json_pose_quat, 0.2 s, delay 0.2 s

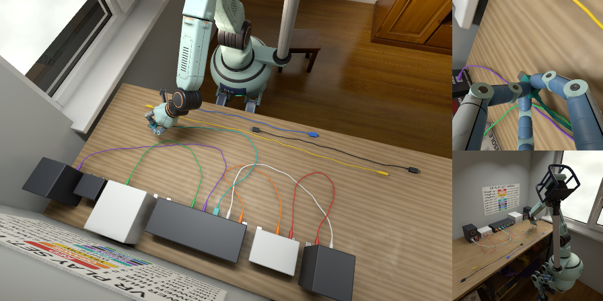R 441 -197 851, 15 -68 -72, -9 71 -70, 6, tips 0 -4 140, 14 4 144, -14 4 144. Base. Camera 799 272 1649, -38 -18 -91, -31 95 -6
{"arm": {"position": [0.441, -0.197, 0.851], "rotation": [0.053, -0.068, 0.924, -0.373], "gripper": 0.006, "thumb": [0.000, -0.004, 0.140], "index": [0.014, 0.004, 0.144], "middle": [-0.014, 0.004, 0.144]}, "base": [0.000, 0.000, 0.000]}

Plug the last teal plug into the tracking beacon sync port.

{"arm": {"position": [0.496, -0.225, 0.857], "rotation": [0.135, -0.232, 0.905, -0.331], "gripper": 0.017, "thumb": [0.000, 0.004, 0.135], "index": [-0.021, -0.007, 0.117], "middle": [0.021, -0.007, 0.116]}}
